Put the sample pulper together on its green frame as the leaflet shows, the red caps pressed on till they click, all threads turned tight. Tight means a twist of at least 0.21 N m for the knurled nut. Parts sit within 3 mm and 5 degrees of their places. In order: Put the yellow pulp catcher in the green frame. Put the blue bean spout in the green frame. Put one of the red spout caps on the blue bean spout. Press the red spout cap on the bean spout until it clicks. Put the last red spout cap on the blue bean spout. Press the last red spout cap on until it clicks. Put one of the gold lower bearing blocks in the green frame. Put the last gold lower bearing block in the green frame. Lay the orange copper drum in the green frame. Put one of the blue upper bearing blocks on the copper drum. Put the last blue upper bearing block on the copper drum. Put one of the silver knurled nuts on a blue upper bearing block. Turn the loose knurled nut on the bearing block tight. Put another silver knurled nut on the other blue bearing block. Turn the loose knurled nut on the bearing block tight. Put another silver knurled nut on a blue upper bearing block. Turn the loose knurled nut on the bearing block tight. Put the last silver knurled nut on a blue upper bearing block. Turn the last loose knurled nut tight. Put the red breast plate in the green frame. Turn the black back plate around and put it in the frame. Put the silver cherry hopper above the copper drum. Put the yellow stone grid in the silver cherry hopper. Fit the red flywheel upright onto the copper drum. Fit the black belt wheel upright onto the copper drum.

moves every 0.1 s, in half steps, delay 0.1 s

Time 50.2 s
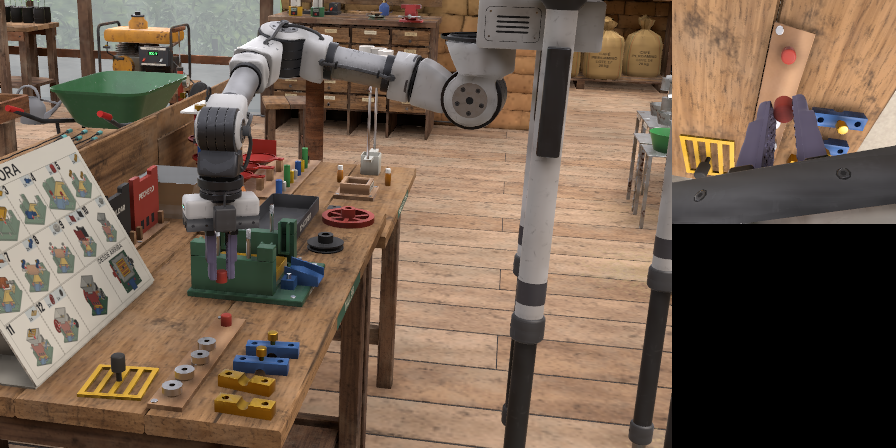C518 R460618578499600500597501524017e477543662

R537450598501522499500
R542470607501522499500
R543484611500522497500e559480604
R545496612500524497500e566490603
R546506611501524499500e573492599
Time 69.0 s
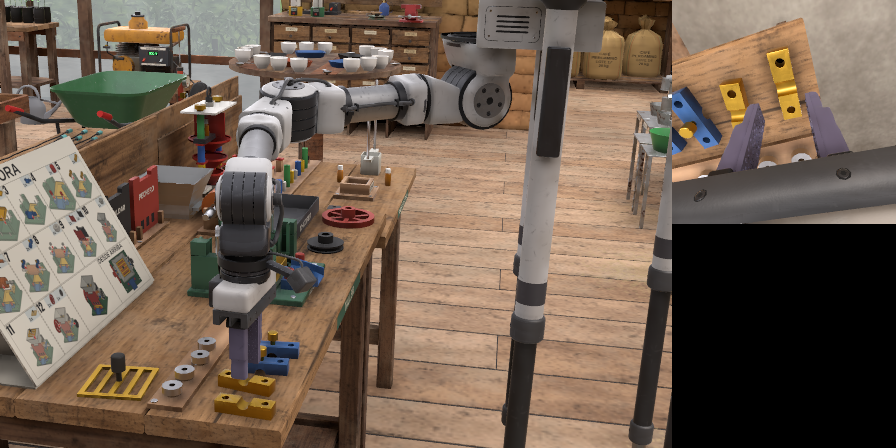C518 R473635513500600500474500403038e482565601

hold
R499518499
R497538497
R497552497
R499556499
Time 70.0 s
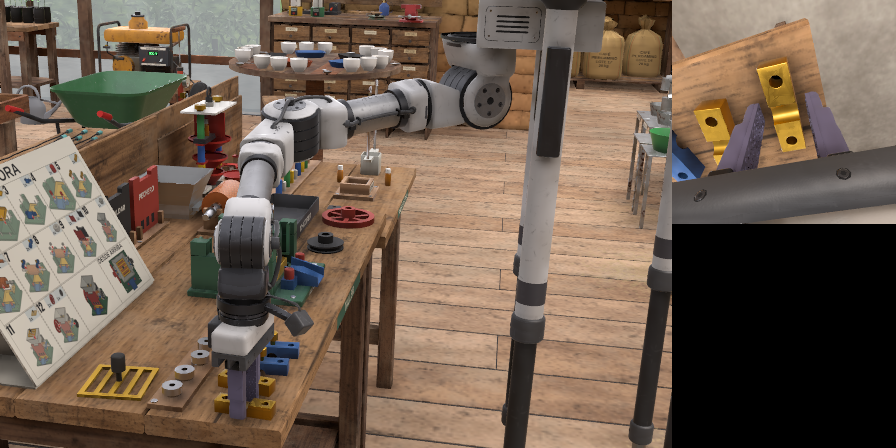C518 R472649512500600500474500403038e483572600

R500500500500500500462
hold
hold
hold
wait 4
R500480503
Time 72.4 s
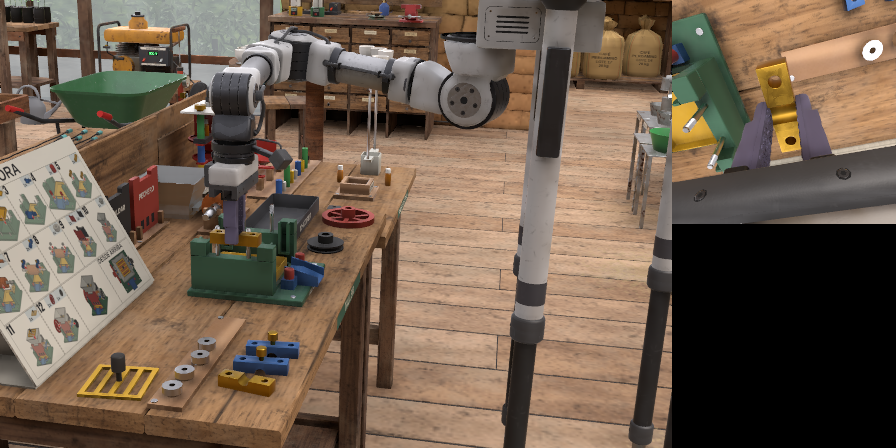C518 R460612595500600501480501402022e482550679

R484484613500498500500
R486496597500498500500
R490512562
R495522527
R498518507
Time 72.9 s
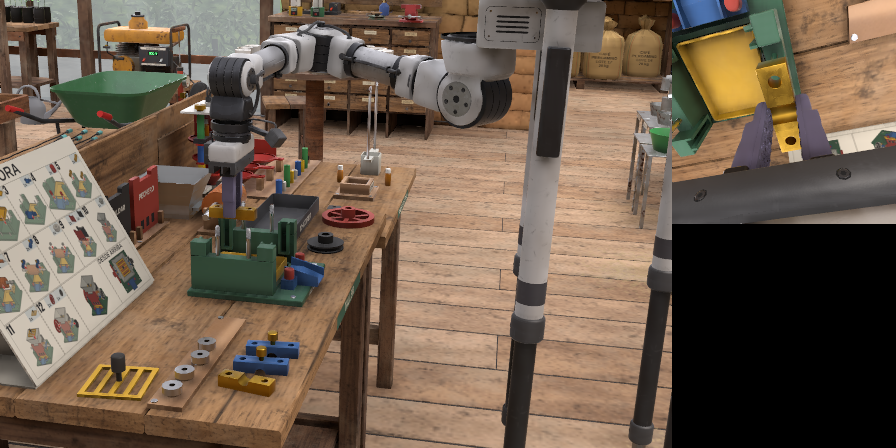C518 R458613613500600501481501402022e492550696

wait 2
R500498500
hold
R499502501
R500506503
R501512501
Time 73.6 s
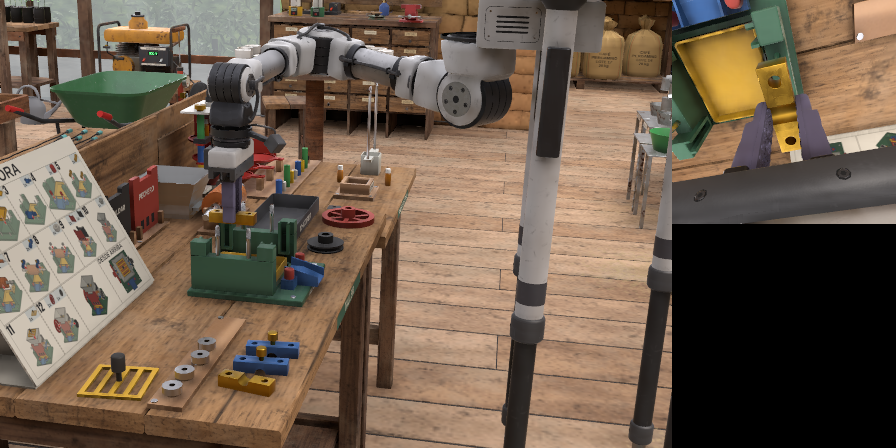C518 R458615613500600501481501402022e492551696

R500518500
R500528500
R500536500
R500544500
R500546500
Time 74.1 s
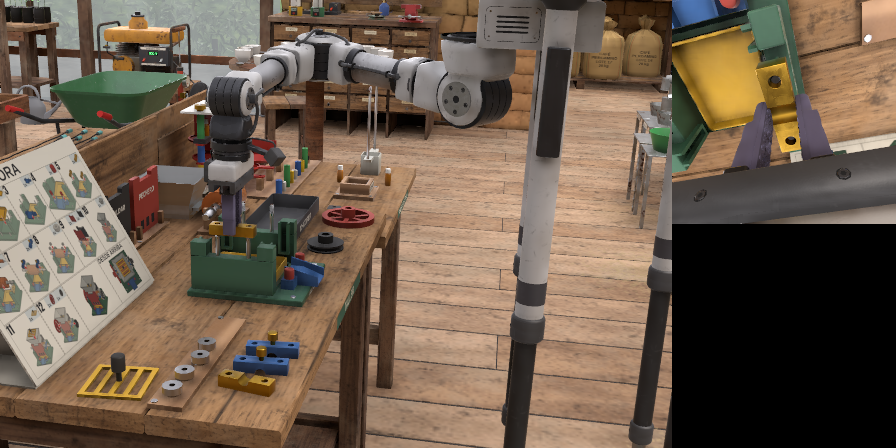C518 R458622614500600501481501402022e492555696

R500538500
R500526500
R501512501
hold
R500500500
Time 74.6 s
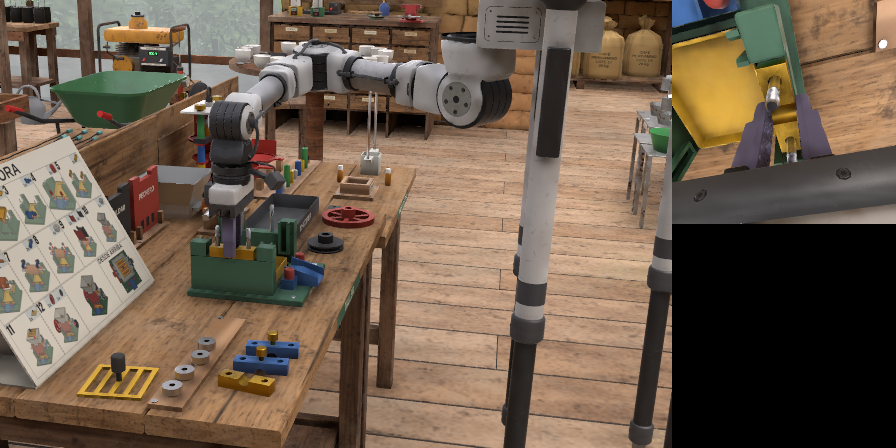C518 R458630614500600501481501402022e491559696

hold
R500500500500500500510
hold
hold
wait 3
R500496500
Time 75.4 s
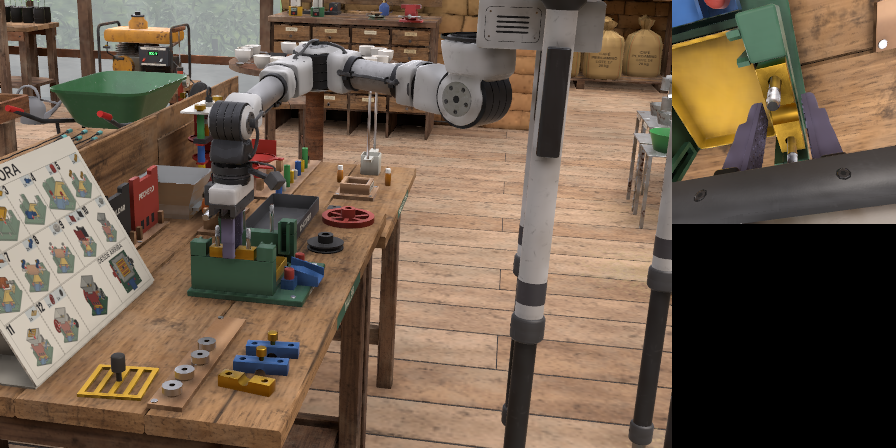C518 R458630614500600501481501402032e491559696

R500476500
R500450497500500500506
R503420489e497470491
R505406473e492460483
R508432448500502500500
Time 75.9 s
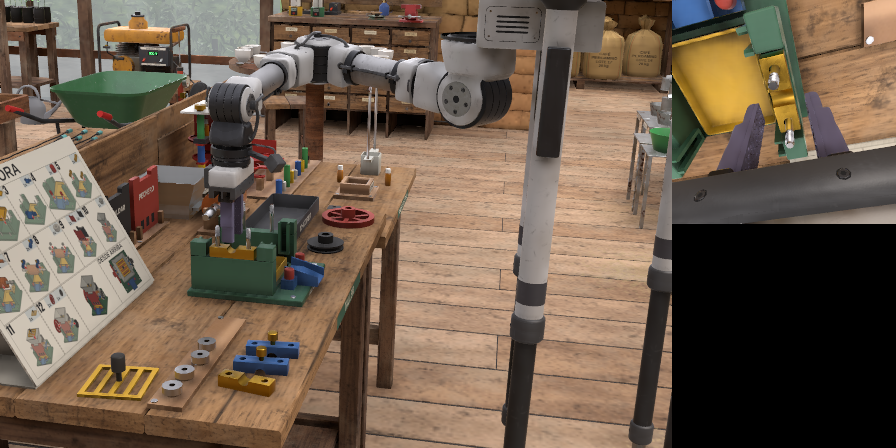C518 R458614611500600501481501402038e491552694

R511466422500506500500
R517490397500508500500
R519498382500508500500
R520500374499508499500
R520500374499508499500
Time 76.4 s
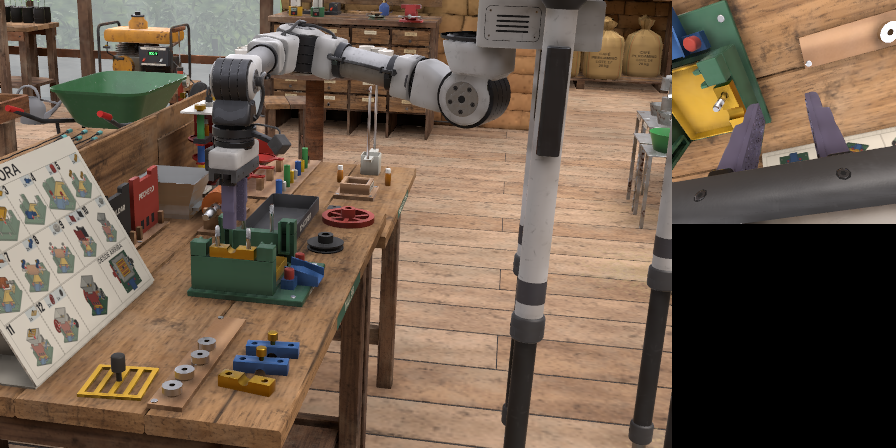C518 R463610583500600501474501403038e479548671

R520500374499506501500
R520500374499506501500
R522500376497508500500
R520500377499508499500
R519500384500508500500
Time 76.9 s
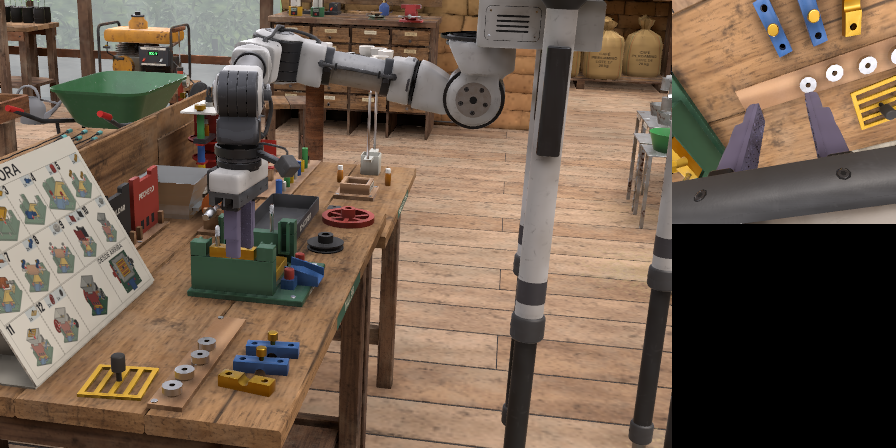C518 R468610552500600501468501405038e474548638

R517506400499506501500
R513534424499504501500
R508564448
R503590469497502500500
R502600484
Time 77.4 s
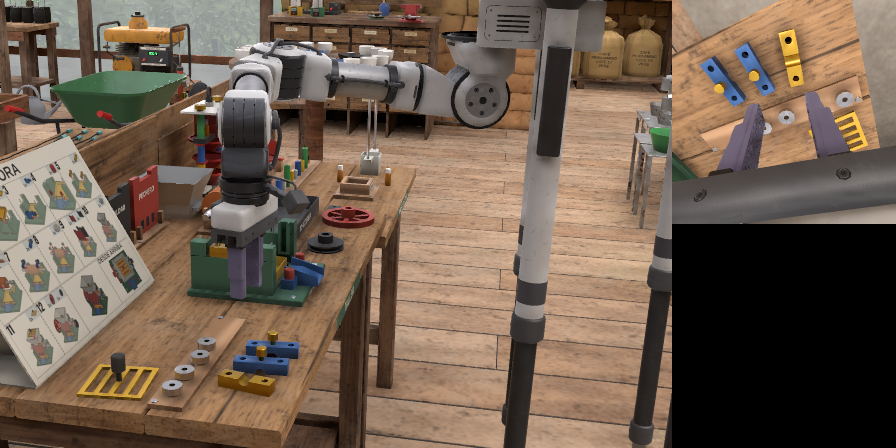C518 R471620530500600501464501407038e475555619

R499580496
R499552499
R500524500
hold
R500500500
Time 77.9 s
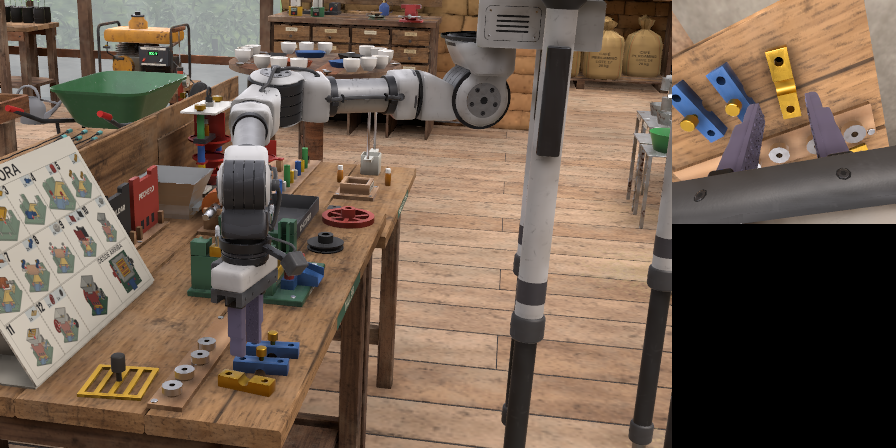C518 R471635529500600500464500407038e475562618

hold
R500502500
R500518500
R499536499
R499550499500498500500
R499554499
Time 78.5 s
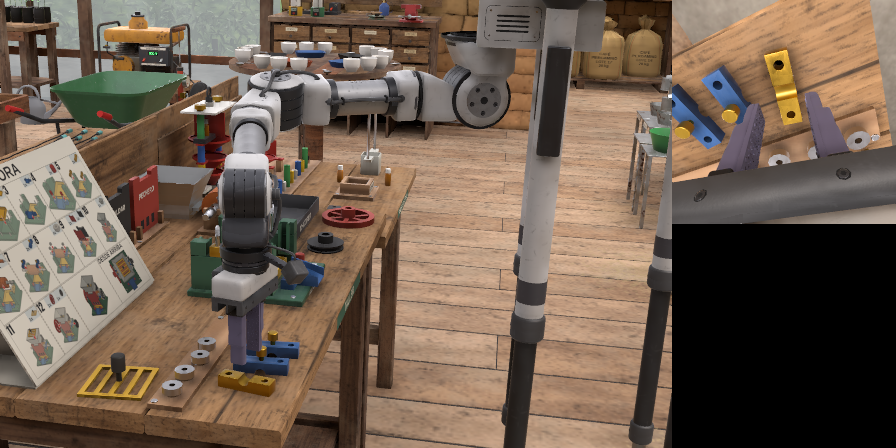C518 R471642529500600500464500407038e476565617

R500544500
R500528500
R500514500
hold
hold
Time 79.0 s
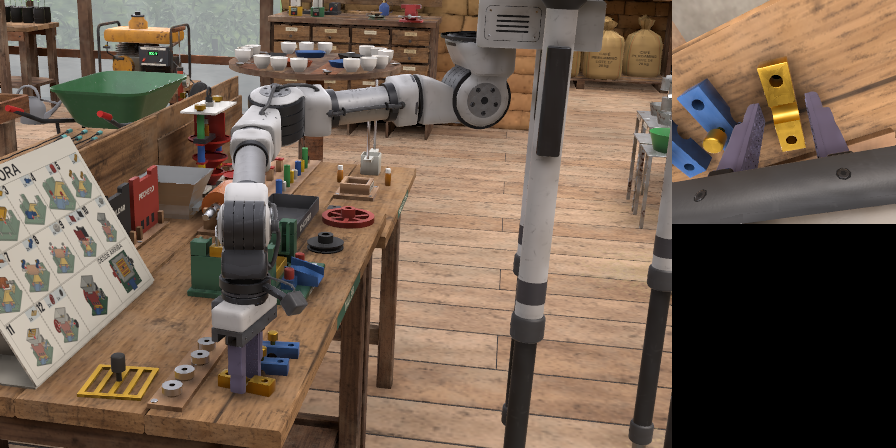C518 R471649529500600500464500407038e476569616

R500498500500500500462
hold
R500500500
hold
hold
hold
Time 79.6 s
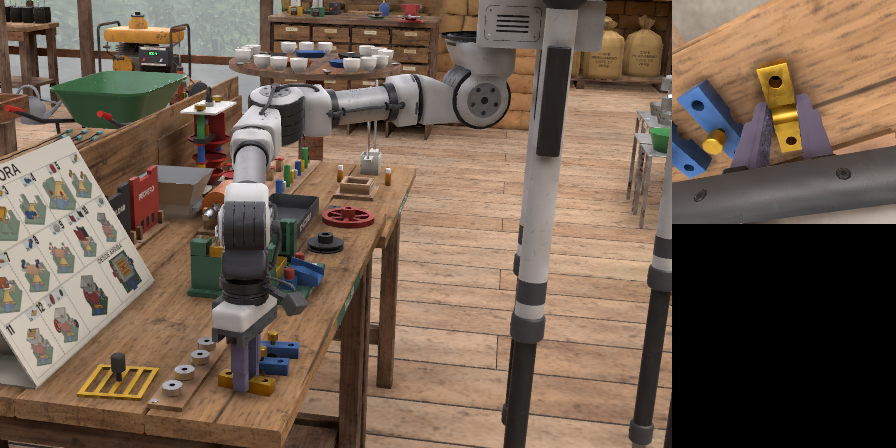C518 R471649529500600500464500407022e476569616

hold
hold
R500476500
R499448504
R497416520
R499396540500498500500
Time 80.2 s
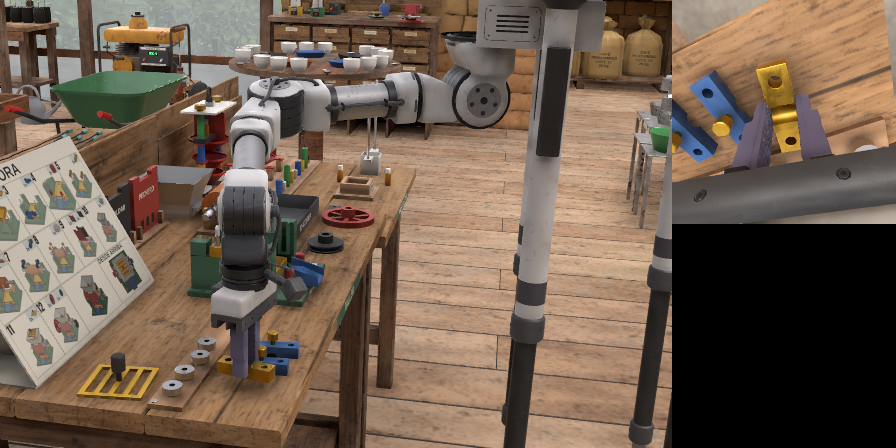C518 R471639531500600500464500407022e475564619

R497398566
R497412589501496499500e490456590
R495430605501496499500
R494444612501496499500
R495456619501494499500
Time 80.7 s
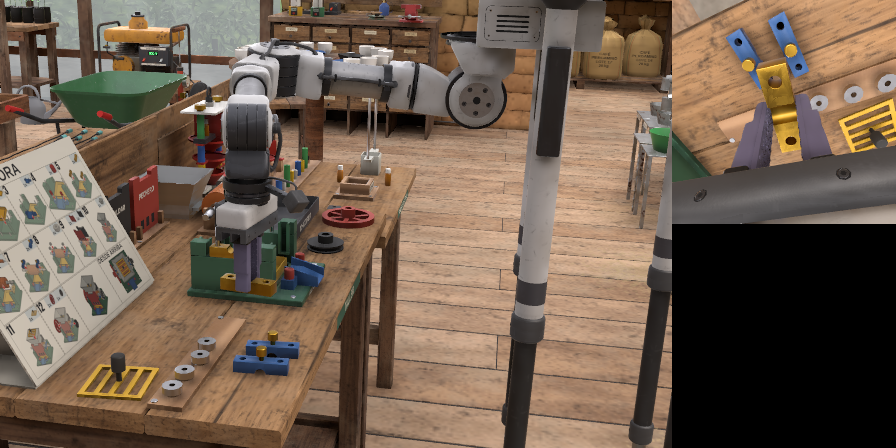C518 R470616558500600500468500405022e473551644

R494466623
R494474626500496500500
R494480626500494500500
R494484626501494499500
R494486629501494499500
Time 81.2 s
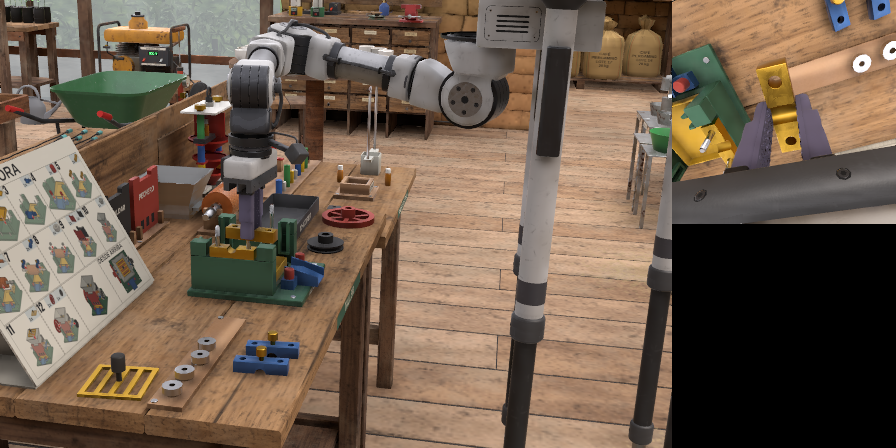C518 R468610591500600500473500404022e482547677

R494488629
R494490629501496501500
R494492626501494501500
R494494626501494499500
R494498626501496499500
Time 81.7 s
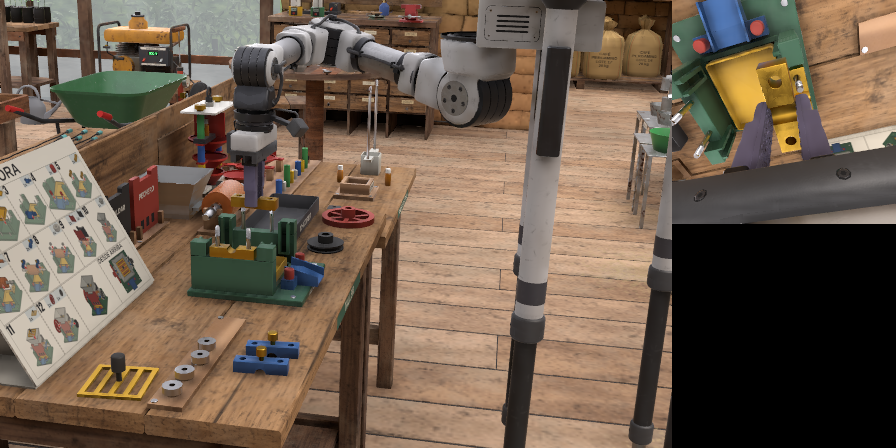C518 R467608623500600500477500403022e502547706

R492502624501496499500
R494508617500496500500
R495516602500496500500
R498524564
R498528530503498500500
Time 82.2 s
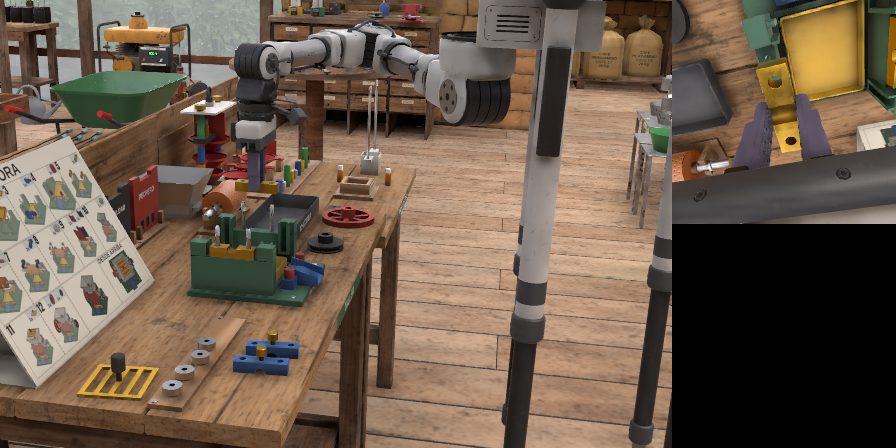C518 R466611651500600499481500402022e522552721

R500520508
hold
hold
R499498499
hold
R500504500
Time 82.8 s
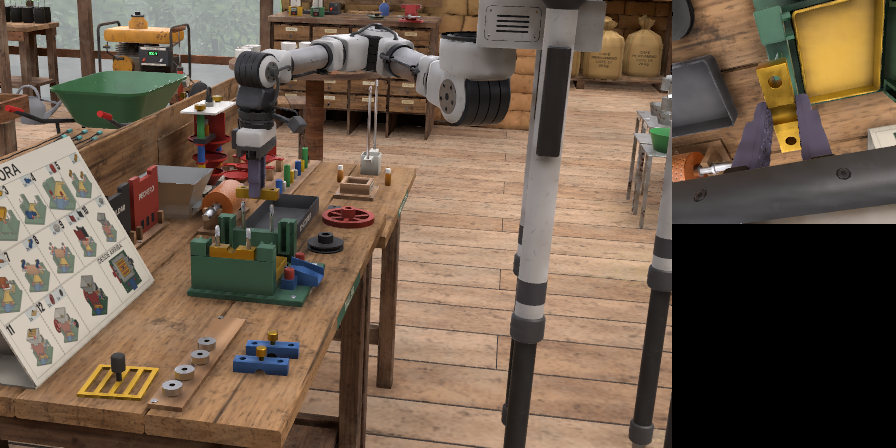C518 R465614652500600501481501402022e522552721

R501508499499502499500
R501514499
R500518500
R500526500
R500536500
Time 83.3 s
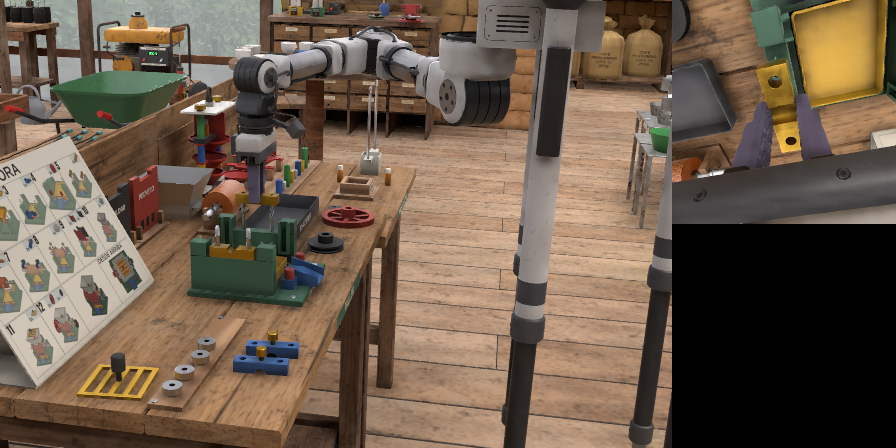C518 R465618652501600500480500402022e522555721

R500544500
R500546500e499530501
R500538500
R500528500
hold
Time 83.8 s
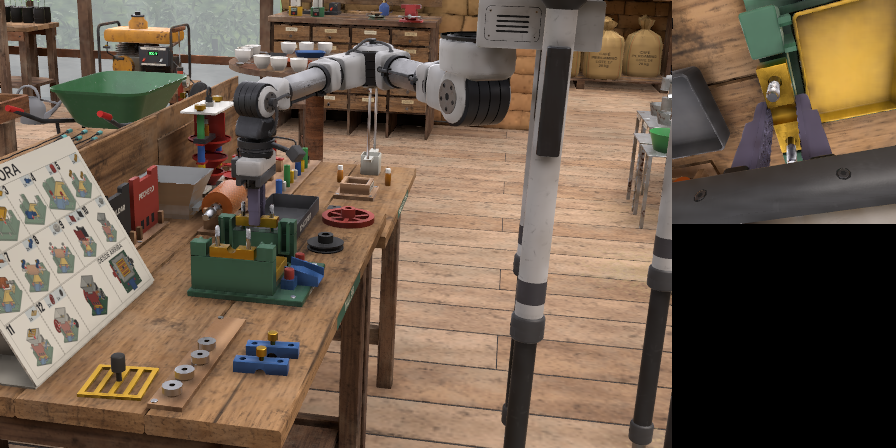C518 R465629652501600500480500402022e521561721

R500502500
R500500500
hold
R500502500500500500510
hold
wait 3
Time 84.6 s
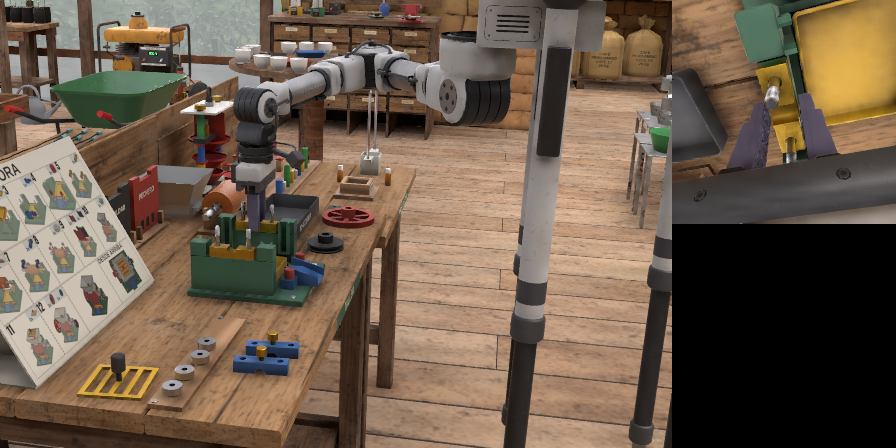C518 R465630652501600500480500402032e521562721

hold
R500494500
R500474500
R500448503500502500540
R498422510500506500540
R493408521500514500540
